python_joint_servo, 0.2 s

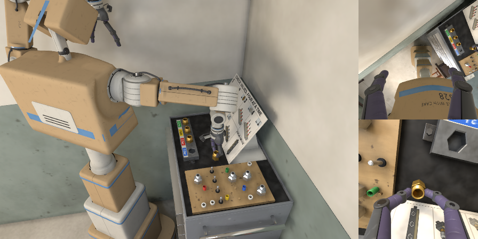R joints 76 74 -114 98 -53 -9 70, 268 -498 43, 0 0 -100, 74 67 0, 24, tips 0 -21 145, 0 19 146. L joints 167 -4 -127 87 -42 78 -79, 296 60 535, 0 0 -100, 0 -100 0, 126, tips 0 75 146, 0 -74 147. Torso joints 755. Base. Camera -552 -729 941, 69 36 -63, 42 -91 -6
right.servo_j([1.329, 1.296, -1.997, 1.710, -0.923, -0.154, 1.218])
right.gripper.move(0.024)
right.move_thumb(0.000, -0.021, 0.145)
right.move_index(0.000, 0.019, 0.146)
left.servo_j([2.914, -0.078, -2.224, 1.520, -0.730, 1.370, -1.378])
left.gripper.move(0.126)
left.move_thumb(0.000, 0.075, 0.146)
left.move_index(0.000, -0.074, 0.147)
torso.move(0.755)
base.move(0.000, 0.000, 0.000)

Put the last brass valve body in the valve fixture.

right.servo_j([1.335, 1.299, -1.993, 1.715, -0.932, -0.154, 1.220])
right.gripper.move(0.008)
right.move_thumb(0.000, -0.007, 0.141)
right.move_index(0.000, 0.000, 0.138)
left.servo_j([2.914, -0.077, -2.224, 1.521, -0.731, 1.370, -1.378])
